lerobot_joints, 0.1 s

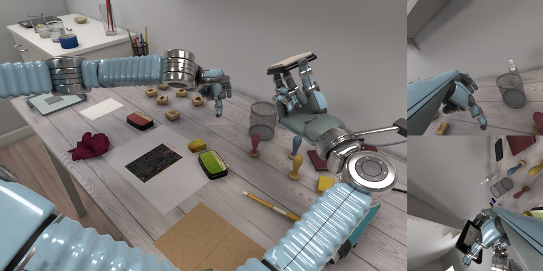R joints 29 51 20 75 136 -68 89, 606 -344 1051, 12 54 83, 67 58 -47, 96, tips 16 34 128, 26 147 127, 7 147 128, -10 65 57, -22 63 51. L joints 88 11 -59 74 19 -90 95, 682 -136 875, 12 -21 -97, -94 -33 -5, 86, tips 17 -38 127, 26 -141 127, 7 -141 127, -9 -63 71, -21 -60 63. Torso joints 265. Camera 99 -498 1268, 64 48 -60, 58 -81 -3
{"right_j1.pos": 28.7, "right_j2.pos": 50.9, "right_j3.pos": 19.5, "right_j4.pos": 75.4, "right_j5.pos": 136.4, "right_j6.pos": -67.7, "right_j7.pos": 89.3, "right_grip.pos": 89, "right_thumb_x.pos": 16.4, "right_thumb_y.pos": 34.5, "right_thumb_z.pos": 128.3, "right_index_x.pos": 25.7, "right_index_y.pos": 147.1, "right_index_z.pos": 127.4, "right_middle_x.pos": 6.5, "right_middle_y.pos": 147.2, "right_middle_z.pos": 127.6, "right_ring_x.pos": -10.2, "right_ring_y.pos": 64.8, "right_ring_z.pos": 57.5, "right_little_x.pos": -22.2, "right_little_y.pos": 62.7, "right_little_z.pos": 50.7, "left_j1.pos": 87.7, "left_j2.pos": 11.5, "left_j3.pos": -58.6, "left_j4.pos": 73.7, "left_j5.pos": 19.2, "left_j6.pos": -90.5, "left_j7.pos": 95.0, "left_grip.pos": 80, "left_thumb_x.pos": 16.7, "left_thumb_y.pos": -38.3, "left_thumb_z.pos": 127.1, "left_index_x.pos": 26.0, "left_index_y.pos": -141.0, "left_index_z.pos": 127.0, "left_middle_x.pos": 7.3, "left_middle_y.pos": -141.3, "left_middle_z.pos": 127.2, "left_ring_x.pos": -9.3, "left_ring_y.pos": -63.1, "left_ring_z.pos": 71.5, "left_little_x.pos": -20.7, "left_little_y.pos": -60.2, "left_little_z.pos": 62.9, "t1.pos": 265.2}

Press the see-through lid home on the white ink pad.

{"right_j1.pos": 28.6, "right_j2.pos": 51.0, "right_j3.pos": 19.6, "right_j4.pos": 75.5, "right_j5.pos": 136.5, "right_j6.pos": -67.9, "right_j7.pos": 89.4, "right_grip.pos": 75, "right_thumb_x.pos": 16.5, "right_thumb_y.pos": 38.4, "right_thumb_z.pos": 128.1, "right_index_x.pos": 25.4, "right_index_y.pos": 141.4, "right_index_z.pos": 128.8, "right_middle_x.pos": 6.5, "right_middle_y.pos": 142.9, "right_middle_z.pos": 128.3, "right_ring_x.pos": -10.5, "right_ring_y.pos": 65.3, "right_ring_z.pos": 57.5, "right_little_x.pos": -20.7, "right_little_y.pos": 62.8, "right_little_z.pos": 51.0, "left_j1.pos": 89.4, "left_j2.pos": 3.3, "left_j3.pos": -60.2, "left_j4.pos": 57.5, "left_j5.pos": 17.7, "left_j6.pos": -91.2, "left_j7.pos": 97.4, "left_grip.pos": 80, "left_thumb_x.pos": 16.6, "left_thumb_y.pos": -37.0, "left_thumb_z.pos": 126.6, "left_index_x.pos": 26.0, "left_index_y.pos": -141.2, "left_index_z.pos": 126.9, "left_middle_x.pos": 7.3, "left_middle_y.pos": -141.5, "left_middle_z.pos": 127.2, "left_ring_x.pos": -9.4, "left_ring_y.pos": -63.1, "left_ring_z.pos": 71.7, "left_little_x.pos": -20.0, "left_little_y.pos": -60.6, "left_little_z.pos": 62.3, "t1.pos": 265.1}
